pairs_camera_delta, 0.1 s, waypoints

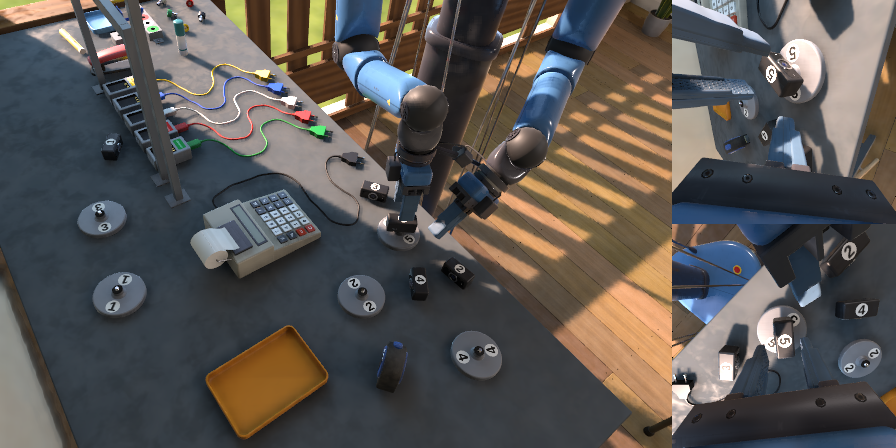R 135 -36 971, -5 69 72, 9 72 -68, 43. L 201 12 973, -68 68 27, 58 27 77, 0. Base. Camera 1678, 9 -62 -78

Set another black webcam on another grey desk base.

R: position x=-3 y=-22 z=-6 rotation rx=-10.6 ry=-5.0 rz=-11.5 grip=-40 | L: position x=+17 y=-6 z=-9 rotation rx=-0.4 ry=+19.0 rz=-2.6 grip=+40 | base forward=+0 left=+0 turn_left=+0.0
